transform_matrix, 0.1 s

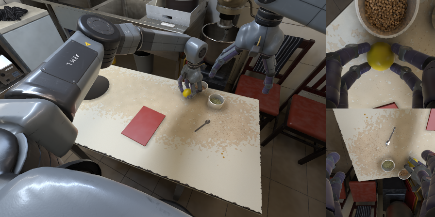R 602 -7 327, 0 0 -100, 0 100 0, 151, tips 22 -87 176, 22 87 176, -22 87 176, -22 -87 176. L 744 194 36, 0 1 -100, -50 -87 -1, 37, tips 22 28 176, 22 -28 175, -22 -29 176, -22 29 175. Camera 118 35 675, 55 28 -78, 46 -89 0
right matrix: -1.000 0.000 -0.001 0.602 0.000 1.000 0.000 -0.007 0.001 0.000 -1.000 0.327; gripper: 0.151; thumb: 0.022 -0.087 0.176; index: 0.022 0.087 0.176; middle: -0.022 0.087 0.176; ring: -0.022 -0.087 0.176
left matrix: 0.866 -0.500 0.002 0.744 -0.500 -0.866 0.005 0.194 -0.001 -0.006 -1.000 0.036; gripper: 0.037; thumb: 0.022 0.028 0.176; index: 0.022 -0.028 0.175; middle: -0.022 -0.029 0.176; ring: -0.022 0.029 0.175

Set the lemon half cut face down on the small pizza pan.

right matrix: -1.000 0.000 0.000 0.601 0.000 1.000 0.000 -0.007 0.000 0.000 -1.000 0.328
left matrix: 0.867 -0.499 0.002 0.737 -0.499 -0.867 0.004 0.214 -0.001 -0.005 -1.000 0.059; gripper: 0.022; thumb: 0.022 0.020 0.173; index: 0.022 -0.018 0.173; middle: -0.022 -0.017 0.173; ring: -0.022 0.018 0.172
